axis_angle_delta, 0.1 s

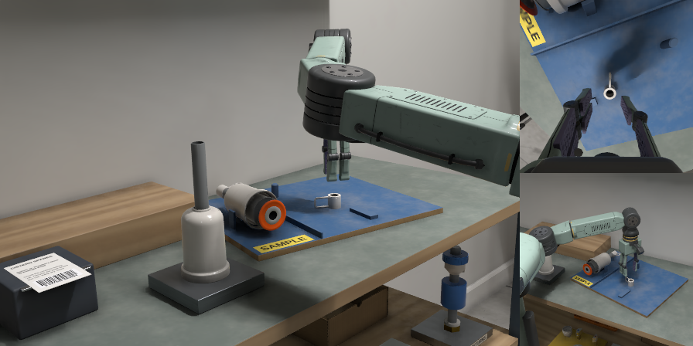R 726 -361 98, 0 1 -100, 67 -75 -1, 48. Camera 247 769 421, 48 -84 -26, -87 -49 -4

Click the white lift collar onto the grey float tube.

position: 0.1 -0.8 -1.5; rotation: -0.95 -0.13 0.30 0.6
